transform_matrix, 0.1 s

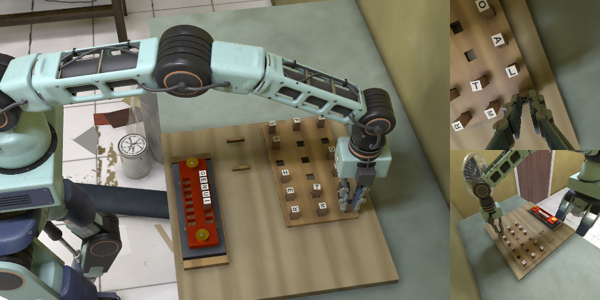R 691 -132 65, 0 0 -100, 99 -12 0, 14. Base. Camera 324 -823 1162, 9 62 -78, 99 -15 0
matrix: 0.124 0.992 0.002 0.691 0.992 -0.124 0.000 -0.132 0.000 0.002 -1.000 0.065; gripper: 0.014
base: 0.000 0.000 0.000

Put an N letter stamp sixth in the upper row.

matrix: 0.124 0.992 0.003 0.691 0.992 -0.124 0.000 -0.132 0.000 0.003 -1.000 0.071; gripper: 0.000
